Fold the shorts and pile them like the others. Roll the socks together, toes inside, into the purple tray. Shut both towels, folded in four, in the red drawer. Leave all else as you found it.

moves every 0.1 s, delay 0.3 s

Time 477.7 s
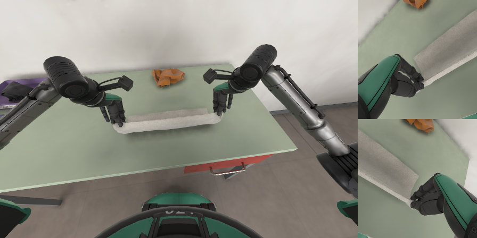C553 R537588327503597474487526596000t515538625i522552626m503550626r488547622l472549610e600571268 L446588314503597474513474404000t515462625i522450626m506449626r487453622l472451610e383564254 E500546

R497508513497500499500 L497507512497500499500
R496508514497500500500 L497508514497500500500
R497509514497500500500 L497508514497500500500
R497510513497500499500 L497509513497500500500
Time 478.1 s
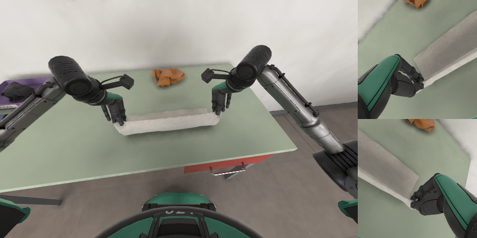C553 R537590329504596472487528595000t515538625i522552626m503550626r488547622l472549610e599571270 L445589317504596472513472405000t515462625i522450626m506449626r487453622l472451610e384565255 E500546

R497510514497500499500 L498509513497500499500
R497510514498500500500 L498510514497500499500
R498511514498500500500 L498510514498500500500
R499511513497500500500 L498510513498500500500
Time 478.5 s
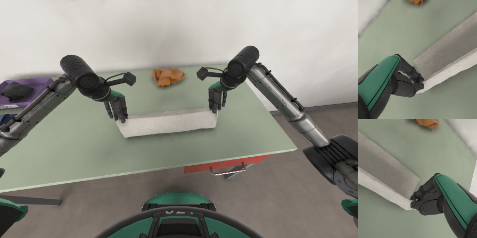C553 R535594335505594468487533594000t515538625i522552626m503550626r488547622l472549610e595572273 L444593322504595468513467406000t515462625i522450626m506449626r487453622l472451610e387567258 E500546

R499510513497500499500 L498510513497500500500
R498511513498500499500 L498511513497500500500
R498511513498500500500t506547472 L498512513498500500500
R498511513498500500500 L498512513498500499500
